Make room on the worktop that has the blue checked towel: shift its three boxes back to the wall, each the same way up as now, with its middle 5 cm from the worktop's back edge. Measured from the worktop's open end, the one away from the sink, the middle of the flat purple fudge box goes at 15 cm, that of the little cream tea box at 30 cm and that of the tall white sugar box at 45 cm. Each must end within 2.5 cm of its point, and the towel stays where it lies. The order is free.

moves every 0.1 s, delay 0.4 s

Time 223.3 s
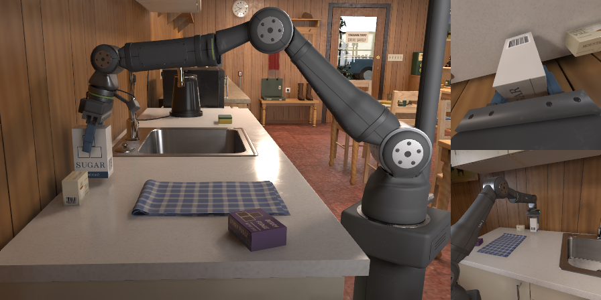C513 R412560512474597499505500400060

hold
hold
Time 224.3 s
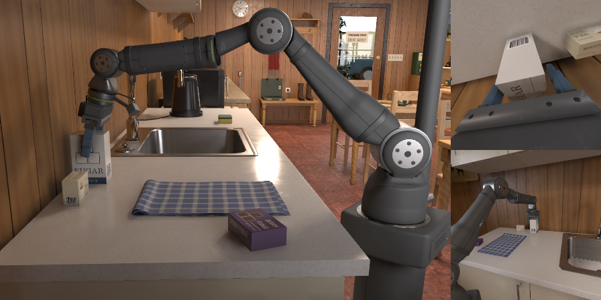C513 R413559511474597499505500400084

R544475496500506499500
R548484493500510500500
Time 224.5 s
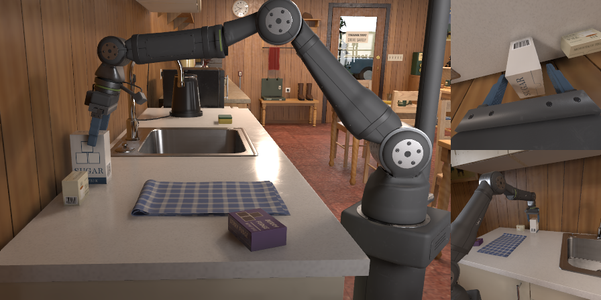C513 R418552511474596499505500400084

R547495486500513500500
R547501479500515499500
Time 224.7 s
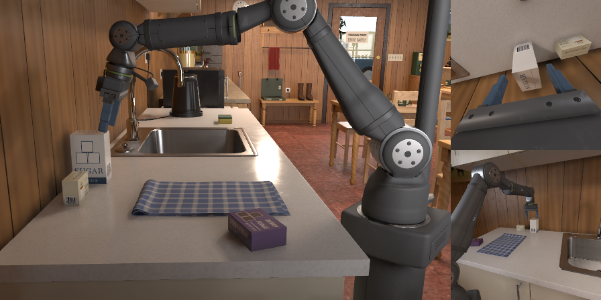C513 R426543511474596499505500400084

R544506472500515499500
R541508468500516500500
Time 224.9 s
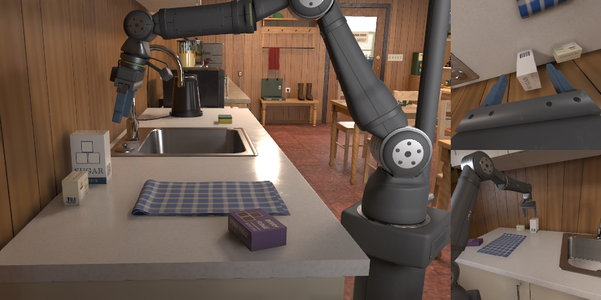C513 R436538510474597500499500400084

R537510465500515500500
R535511463500515499500
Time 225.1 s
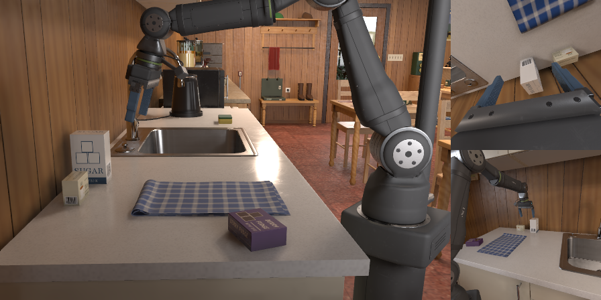C513 R446538507474596503489500401104

R534512461499516499500
R532512461499516500500
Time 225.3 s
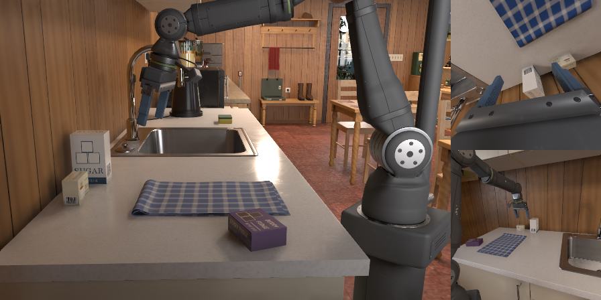C513 R456539500474596506477500403104

R532513458500516500500
R530513459500515499500
